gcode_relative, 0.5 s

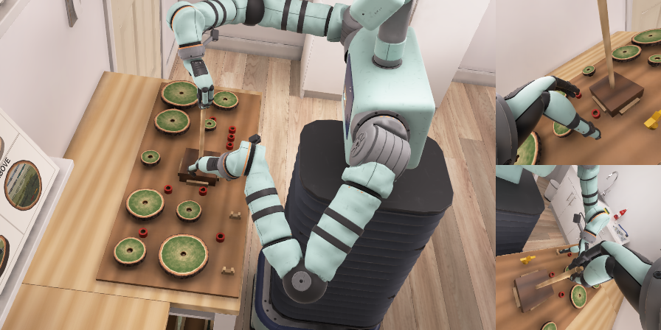R 456 27 257, -1 -2 -100, -49 87 -1, 0, tips 8 33 104, 21 47 106, 4 44 103. L 415 130 111, -3 -38 -93, -100 10 0, 76, tips 12 5 105, 18 -84 106, 4 -83 106. Base. Camera 347 1019 1083, -2 -69 -72, -99 -8 10

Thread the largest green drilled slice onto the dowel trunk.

T1 G91 G1 X-1.1 Y-0.2 Z0.5 A0.3 B0.0 C-47.5 S0.0
T2 G91 G1 X-0.3 Y-0.2 Z0.2 A0.0 B0.0 C0.0 S76.4
